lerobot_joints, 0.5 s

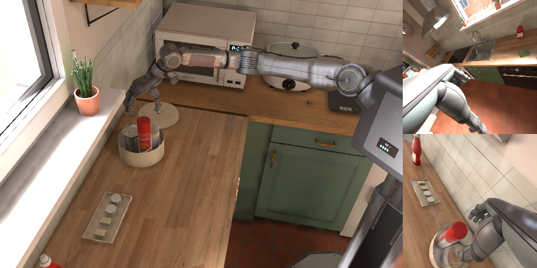R joints 20 73 70 67 -66 2, 615 -783 254, 0 -1 -100, 97 -26 0, 82, tips 18 5 148, 25 106 149, 4 105 149, -15 106 144, -32 115 126. L joints 23 135 124 119 -55 37, 443 405 599, 0 0 -100, -100 0 0, 114, tips 18 13 147, 25 -124 148, 5 -124 149, -15 -125 145, -33 -123 122. Torso joints 904. Camera 1154 352 1203, -45 -62 -65, -83 56 4
{"right_j1.pos": 20.2, "right_j2.pos": 72.8, "right_j3.pos": 70.4, "right_j4.pos": 66.8, "right_j5.pos": -65.7, "right_j6.pos": 1.8, "right_grip.pos": 72, "right_thumb_x.pos": 18.0, "right_thumb_y.pos": 5.5, "right_thumb_z.pos": 147.7, "right_index_x.pos": 25.5, "right_index_y.pos": 105.7, "right_index_z.pos": 149.0, "right_middle_x.pos": 4.2, "right_middle_y.pos": 105.5, "right_middle_z.pos": 149.1, "right_ring_x.pos": -14.6, "right_ring_y.pos": 106.2, "right_ring_z.pos": 144.4, "right_little_x.pos": -32.1, "right_little_y.pos": 114.8, "right_little_z.pos": 126.4, "left_j1.pos": 22.8, "left_j2.pos": 135.4, "left_j3.pos": 123.9, "left_j4.pos": 119.0, "left_j5.pos": -54.7, "left_j6.pos": 37.1, "left_grip.pos": 100, "left_thumb_x.pos": 17.9, "left_thumb_y.pos": 12.6, "left_thumb_z.pos": 147.0, "left_index_x.pos": 25.1, "left_index_y.pos": -124.1, "left_index_z.pos": 148.4, "left_middle_x.pos": 4.8, "left_middle_y.pos": -124.5, "left_middle_z.pos": 149.1, "left_ring_x.pos": -14.9, "left_ring_y.pos": -125.1, "left_ring_z.pos": 144.7, "left_little_x.pos": -33.4, "left_little_y.pos": -122.9, "left_little_z.pos": 122.4, "t1.pos": 904.1}

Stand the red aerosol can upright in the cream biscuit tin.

{"right_j1.pos": 8.3, "right_j2.pos": 83.4, "right_j3.pos": 62.7, "right_j4.pos": 87.6, "right_j5.pos": -57.4, "right_j6.pos": -11.7, "right_grip.pos": 72, "right_thumb_x.pos": 18.1, "right_thumb_y.pos": 5.4, "right_thumb_z.pos": 147.5, "right_index_x.pos": 25.4, "right_index_y.pos": 105.9, "right_index_z.pos": 149.0, "right_middle_x.pos": 4.3, "right_middle_y.pos": 105.5, "right_middle_z.pos": 148.4, "right_ring_x.pos": -14.6, "right_ring_y.pos": 105.9, "right_ring_z.pos": 144.2, "right_little_x.pos": -33.5, "right_little_y.pos": 115.4, "right_little_z.pos": 126.7, "left_j1.pos": 22.5, "left_j2.pos": 135.5, "left_j3.pos": 123.7, "left_j4.pos": 119.0, "left_j5.pos": -54.5, "left_j6.pos": 37.0, "left_grip.pos": 100, "left_thumb_x.pos": 17.9, "left_thumb_y.pos": 12.6, "left_thumb_z.pos": 147.0, "left_index_x.pos": 25.1, "left_index_y.pos": -124.1, "left_index_z.pos": 148.4, "left_middle_x.pos": 4.8, "left_middle_y.pos": -124.5, "left_middle_z.pos": 149.1, "left_ring_x.pos": -14.9, "left_ring_y.pos": -125.1, "left_ring_z.pos": 144.7, "left_little_x.pos": -33.4, "left_little_y.pos": -122.9, "left_little_z.pos": 122.4, "t1.pos": 904.1}
